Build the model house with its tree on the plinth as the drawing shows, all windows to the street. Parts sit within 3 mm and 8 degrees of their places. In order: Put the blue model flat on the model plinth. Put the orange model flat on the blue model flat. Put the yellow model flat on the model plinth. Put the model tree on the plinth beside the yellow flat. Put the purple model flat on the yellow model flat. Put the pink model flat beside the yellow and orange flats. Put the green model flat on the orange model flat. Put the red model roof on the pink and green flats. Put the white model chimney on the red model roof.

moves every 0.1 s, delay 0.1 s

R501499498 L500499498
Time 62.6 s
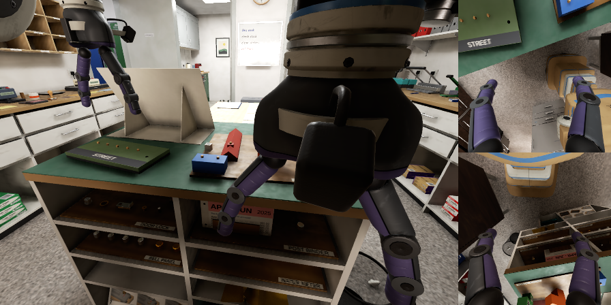C525 R514538280500600500411500545126t500426646i500574647e550491238 L440518346500600500589500455126t500575646i500426647e450483287 E527525

R500498498 L500497498
R500495498e500498502 L500494498e500498502
R501491498e500494501 L500491498e499493502
R501487498e499490501 L500487498e499489502
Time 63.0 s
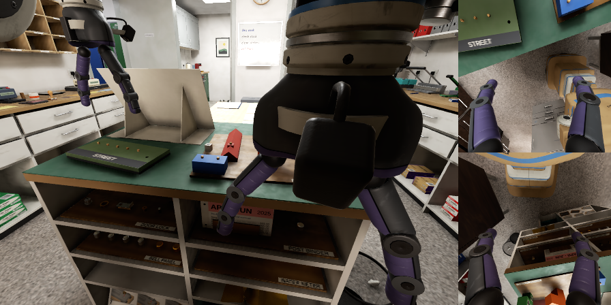C525 R514538280500600500411500545126t500426646i500574647e550491238 L440517346500600500589500455126t500575646i500426647e450483288 E527525

R500484498e499487501 L501483498e499487502
R500481498501500500500e499484501 L501480498e499484502
R501477498e500482501 L500477498501500500500e499483503
R501474499e501481501 L500473498e499483504
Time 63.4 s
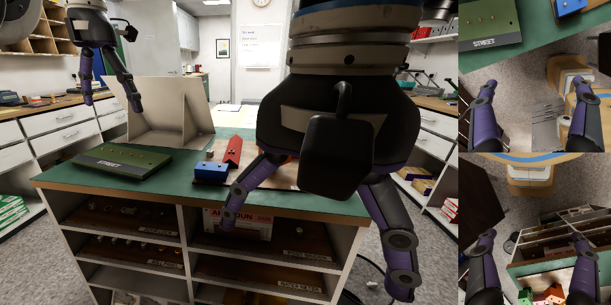C525 R515538282500600500411500545126t500426646i500574647e551491239 L441517348500600500589500455126t500575646i500426647e451483289 E527525

R500473499e502481501 L501472498e499483505
R500476498e500481501 L501475499e498482504
R500476497e499480500 L500477498e498482504
R500476496501500499500e499480498 L500478498e499482503
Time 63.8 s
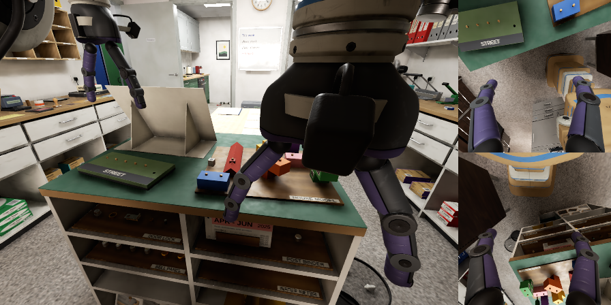C525 R516537283500600500411500545126t500426646i500574647e552491240 L442516349500600500589500455126t500575646i500426647e451484291 E527525

R500474496e498479497 L501477498e498482503
R499477496502500500500e498480498 L501480498e499483503
R499477496502500500500e498480498 L501480498e499483504
R499476496e498479498 L501479499e499482503
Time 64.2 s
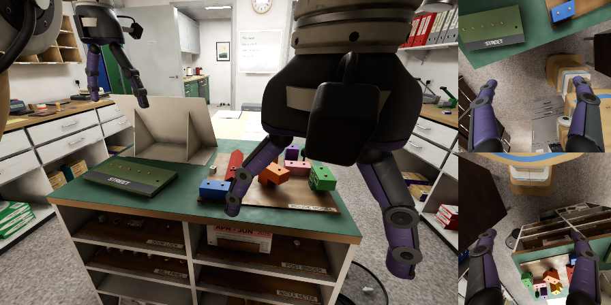C525 R516535284501600502411500545126t500426646i500574647e552491240 L443516351500600500589500455126t500575646i500426647e451485293 E527525

R499475495501500499500e498479498 L500477498e498482503
R499476495e498480498 L500478498e498482503
R500477496501500500500e498480499 L500479498e499483504
R500478497501500500500e498480499 L501480499e499482503
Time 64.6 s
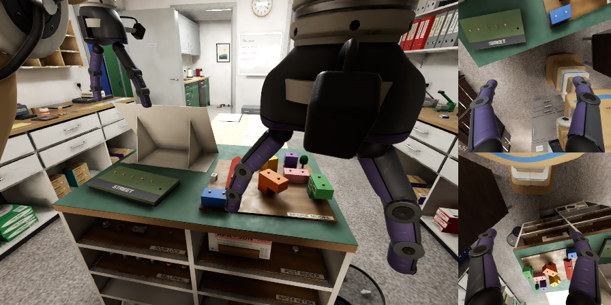C525 R516534284502600504411500545126t500426646i500574647e552490239 L443516352500600500589500455126t500575646i500426647e452486294 E527525

R500476496501500499500e498480499 L501478499e498482503
R499476496501500499500e498480499 L500478498e499483504
R499476496e499479499 L500478498e499482503
R500478496501500500500e499480499 L501479498e499482503
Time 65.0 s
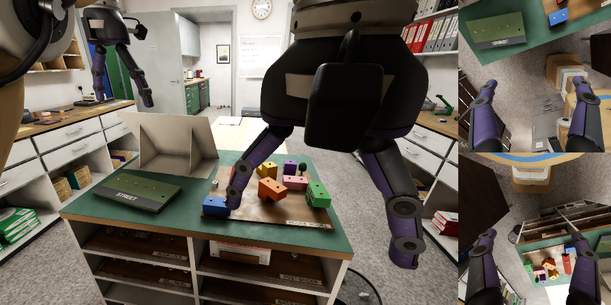C525 R516533284503600505411501545126t500426646i500574647e551489239 L444516354500600500589500455126t500575646i500426647e452486296 E527525

R500478496e499480500 L501480498e499482503
R500477497501500500500e499480500 L501478498e499482503
R500478497501500500500e499481500 L501479498e499482503
R500477496e499480500 L500478498500500500500e499482504
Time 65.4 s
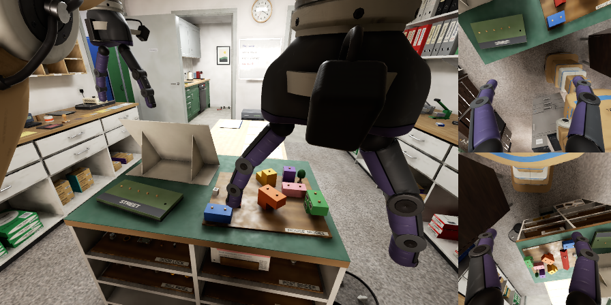C525 R517533285503600506411500545126t500426646i500574647e551489239 L444516354500600500589500455126t500575646i500426647e452486296 E527525

R500476496501500499500e499479499 L500477498e499481504
R500476497e499479500 L501477498e499481503
R500477497501500500500e499480500 L501479498e499482503
R500476497e500480500 L501478498e499482504
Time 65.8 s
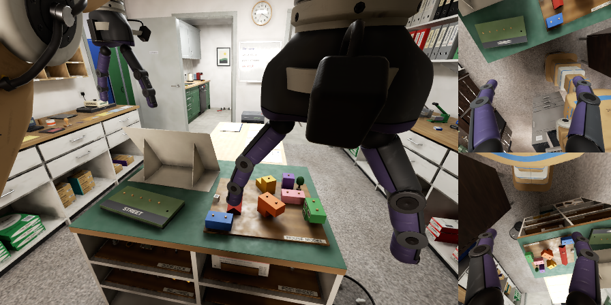C525 R517532285504600507411500545126t500426646i500574647e551489238 L445517355500600500589500455126t500575646i500426647e452487297 E527525

R500478497e499481501 L501479498e499482503
R500478497e499481501 L500479498e499482503
R500479497501500500500e499481501 L500479498e499482503
R501478497e499481501 L501478498e499482504
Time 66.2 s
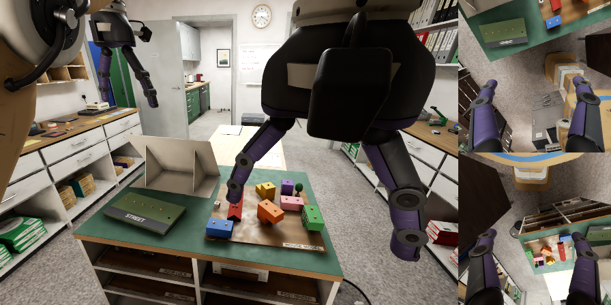C525 R517532285504600508411500545126t500426646i500574647e551488238 L445517356500600500589500455126t500575646i500426647e452487298 E527525

R501478497e499480501 L501478498e499482503
R501478497e499480501 L501479498500500500500e500481503
R500481497500500499500e498480501 L501481498e500480502
R500485498e497482502 L500485498e500481501
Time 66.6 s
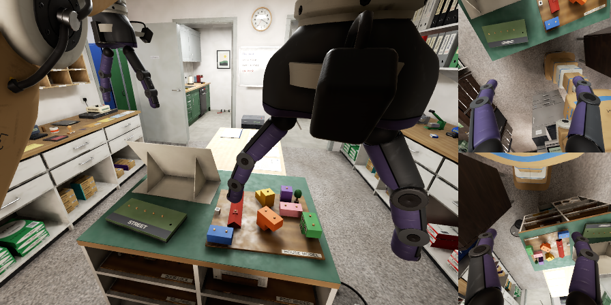C525 R517532285504600508411500545126t500426646i500574647e551488238 L445518356500600500589500455126t500575646i500426647e452487298 E527525

R500489498e498488502 L500489497e500488501
R501492497e500494502 L501492497e500495502
Le500500503
R501498498 L501497498
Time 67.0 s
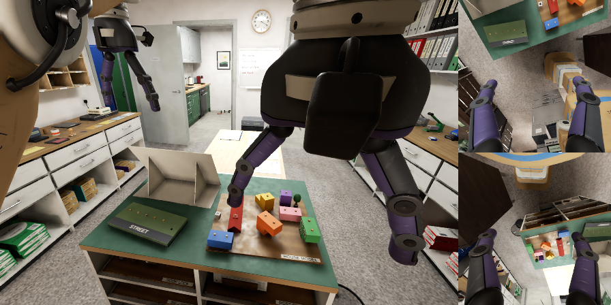C525 R517533285505600508411501545126t500426646i500574647e550488238 L445519356500600500589500455126t500575646i500426647e453487298 E527525

hold
hold
hold
R501496497 L500496497
R501490497e500493502 L501490497e500493503
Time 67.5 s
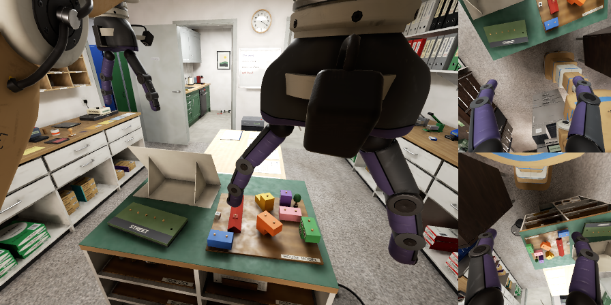C525 R517533285505600508411501545126t500426646i500574647e551488238 L445518356500600500589500455126t500575646i500426647e453487298 E527525

R501483498e499484502 L501482498e500484503
R501476498e500479502 L500476498e499480503
R500472498e502480502 L500472498e498481505
R500473498e502481503 L501473498e498483505
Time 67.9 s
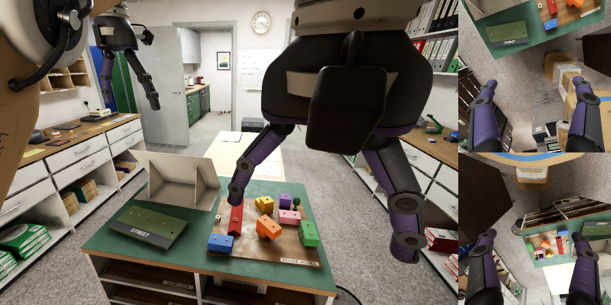C525 R517532285505600508411501545126t500426646i500574647e551487238 L445518357500600500589500455126t500575646i500426647e452486299 E527525

R501477498e501481502 L501477498e499482504
R501480498e500481502 L501479498e500482503
R501481498e499481502 L500480497e500481502
R501486498e498483503 L500486497e501481500
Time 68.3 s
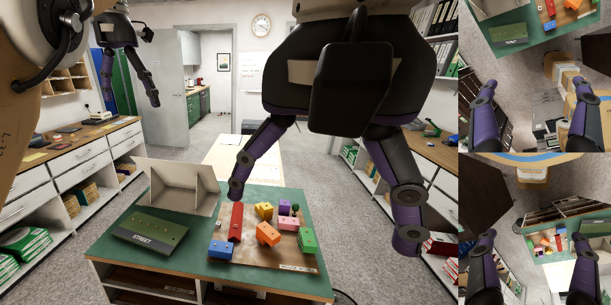C525 R517531285505600508411501545126t500426646i500574647e551487238 L446517357500600500589500455126t500575646i500426647e452486299 E527525

Le501490501
L501497498
hold
hold
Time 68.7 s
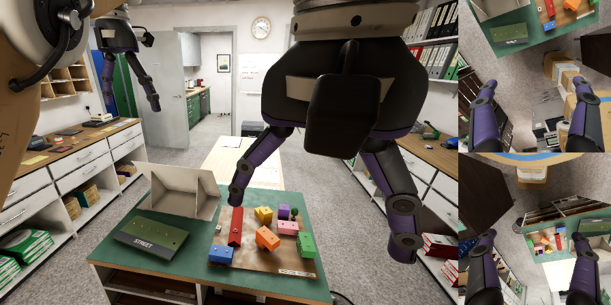C525 R517533285505600508411501545126t500426646i500574647e550489238 L446519357500600500589500455126t500575646i500426647e453487299 E527525

hold
hold
R501499498501501501500
R501498499501505502500
R501498500500509502500
